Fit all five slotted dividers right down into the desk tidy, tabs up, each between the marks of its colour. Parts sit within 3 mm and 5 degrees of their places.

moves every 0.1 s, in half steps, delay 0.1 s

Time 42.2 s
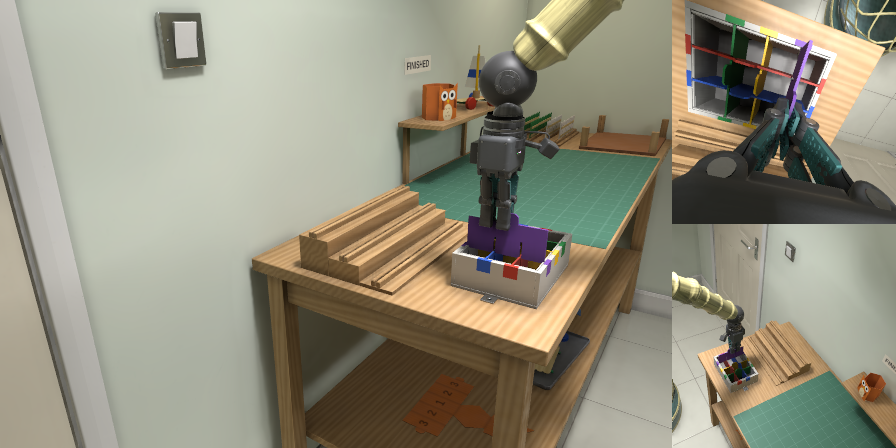C520 R564578459499600501441500420002e644436426

Re498502499
hold
hold
R498516499
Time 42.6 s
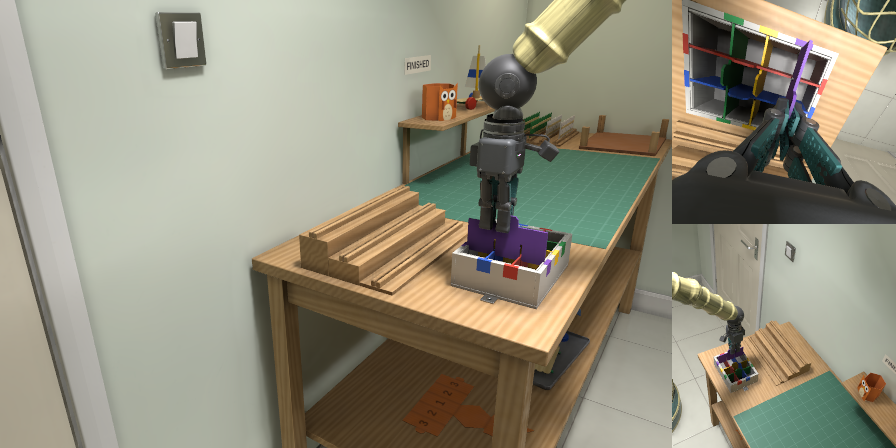C520 R564578459499600501441500420002e643436426

R498534499
R500544500
R500544500
R500538500
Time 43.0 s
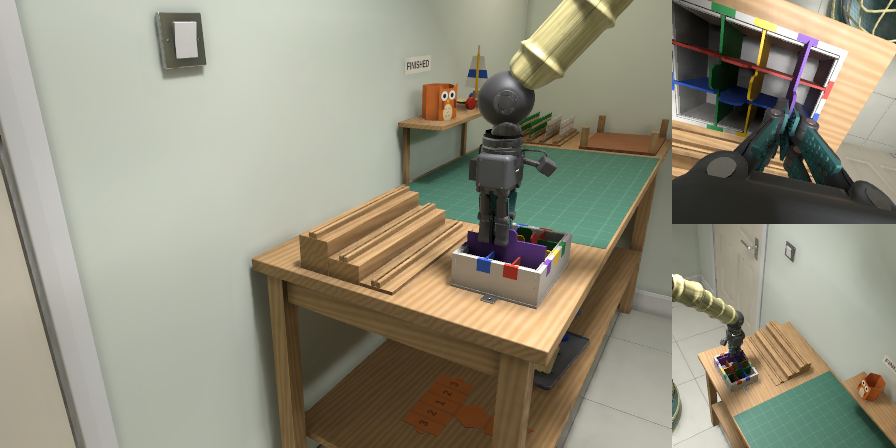C520 R564587459499600501441500420002e639440429

R500530500
R500518500
R498510499500500500512
hold
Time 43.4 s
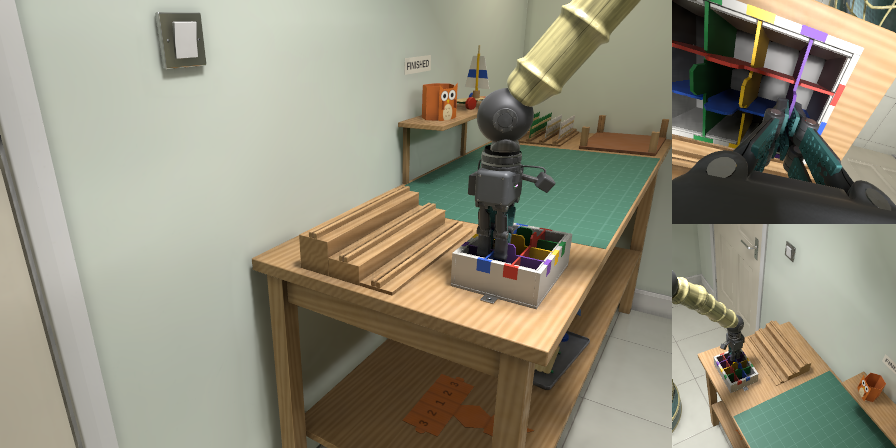C520 R564591459499600501440500420003e637442430

hold
hold
R501496498
R501480498
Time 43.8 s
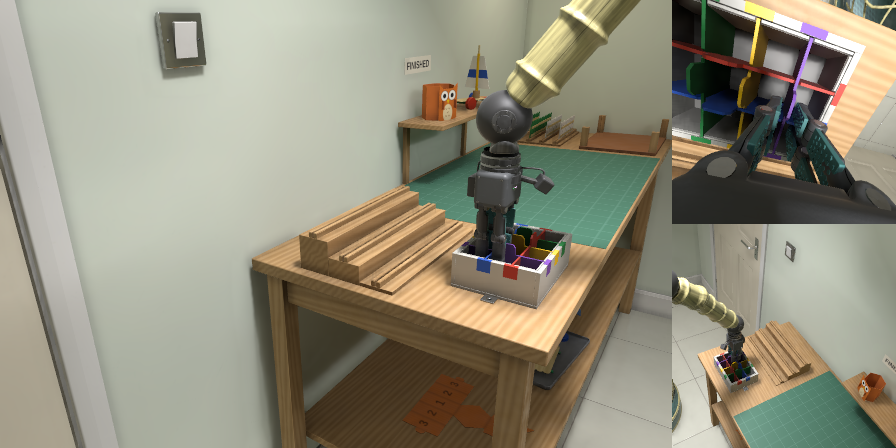C520 R564591459499600500441500420018e636442430

R500460500500500500507e523482492
R503434499e534468481
R509416499506500502540e541448463
R527408492518500510540e547420433
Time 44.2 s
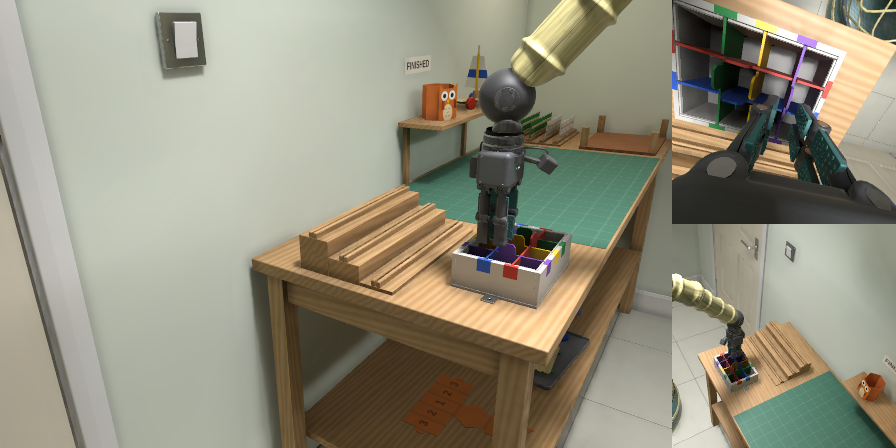C520 R565578459498600502441501420037e643435425

R547412487528500516540e544400405
R554436485534500518540e518404395
R551464487534500518535e478416391
R544480488528500516500e432428387
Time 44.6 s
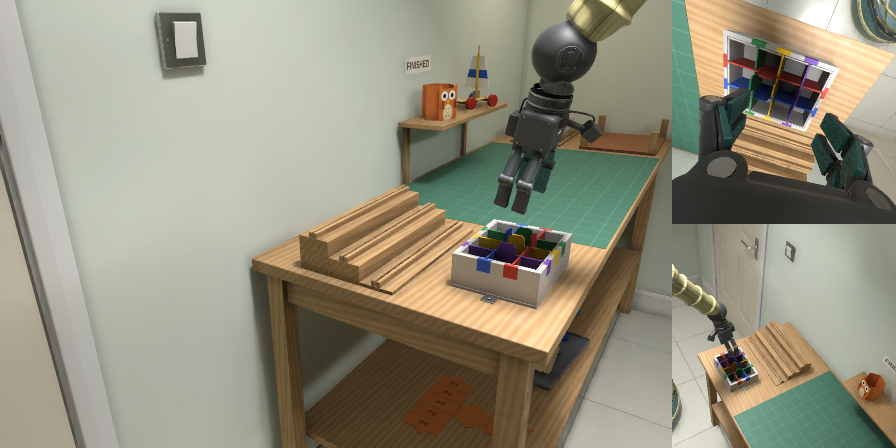C520 R577564456483595528440513421111e646414403

R532486490520500510500
R524492490513500505500
R522496494511500505500
R516496498507500503500
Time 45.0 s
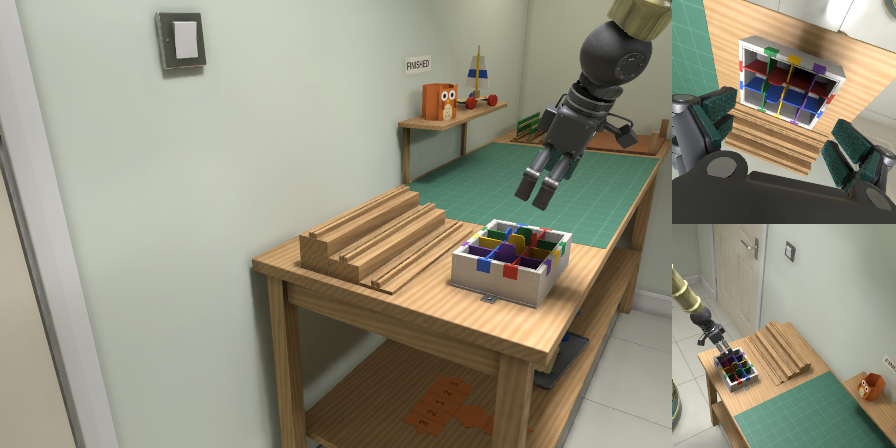C520 R583563454478590537439517423111e624406382

R505496498504500502500
hold
hold
hold
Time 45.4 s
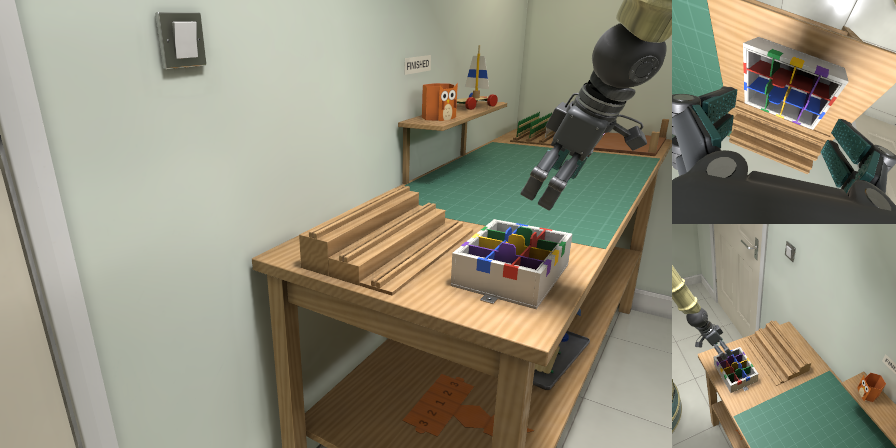C520 R583562454478590538439517423111e619406378

hold
hold
R500500500
R498498499
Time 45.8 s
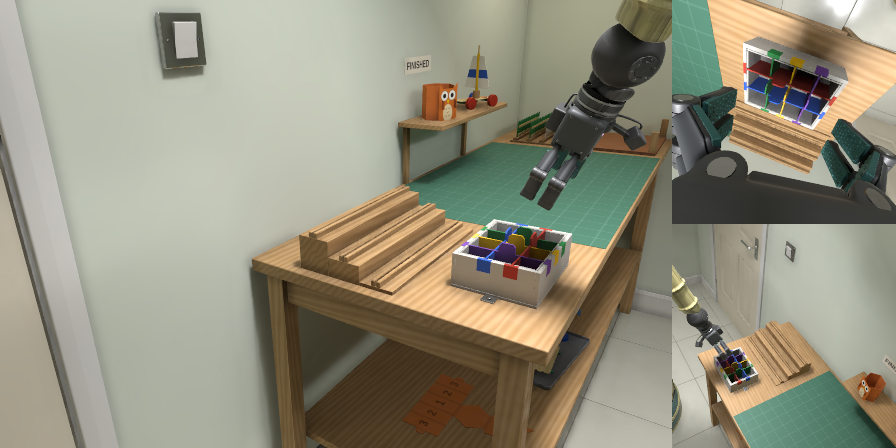C520 R583562454478590538439517423111e619406378

hold
hold
hold
hold
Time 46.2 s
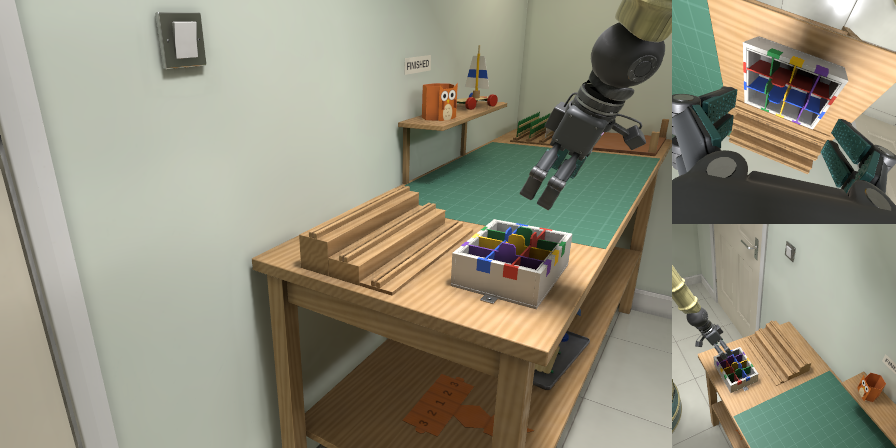C520 R583562454478590538439517423111e619405378

hold
hold
hold
hold
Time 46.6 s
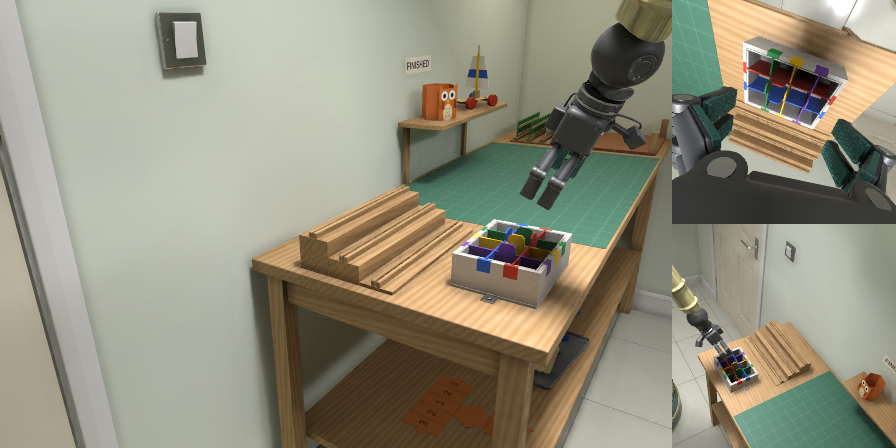C520 R583562454478590538439517423111e619405378

hold
hold
hold
hold
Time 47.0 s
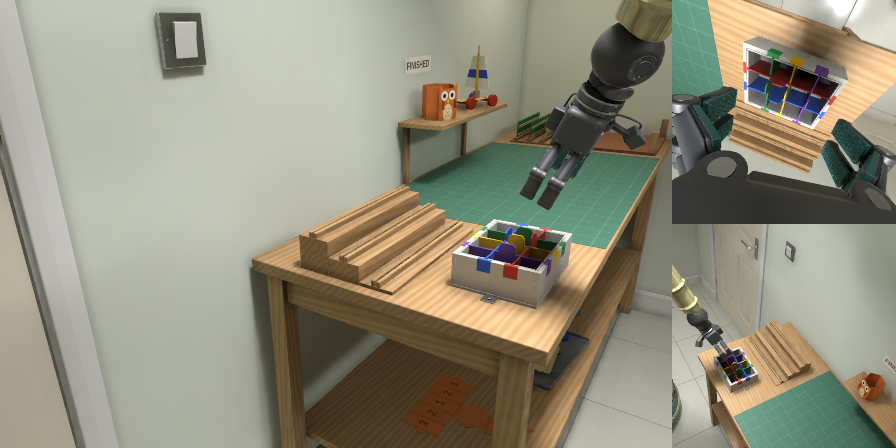C520 R583562454478590538439517423111e619405378

done
